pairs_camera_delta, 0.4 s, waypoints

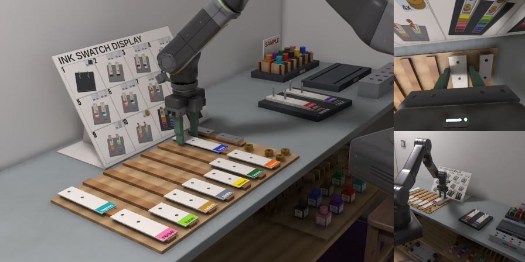R -25 13 1416, 4 93 37, 63 -31 71, 47. Base. Camera 566, -4 -93 -37

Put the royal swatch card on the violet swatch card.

position x=+0 y=-1 z=+0 rotation rx=+0.1 ry=+0.0 rz=+0.1 grip=-47 | base forward=+0 left=-1 turn_left=+0.0
